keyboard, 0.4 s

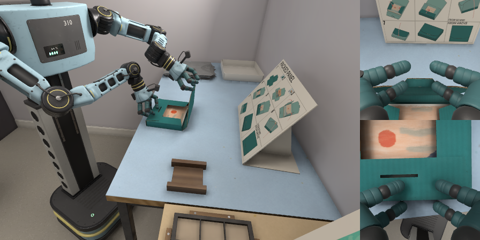R -112 512 815, 41 91 -9, -21 0 -98, 39, tips 18 -27 112, 19 27 112, -19 27 111, -19 -27 112. L 83 361 807, 81 57 -16, -19 0 -98, 23, tips 19 20 109, 19 -19 109, -19 -26 112, -19 26 112. Base. Camera 532, 1 56 83, 100 -3 0

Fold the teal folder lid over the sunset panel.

R> z2 L> a31 f6 w5 middle 0 3 -3 ring 0 -3 -4
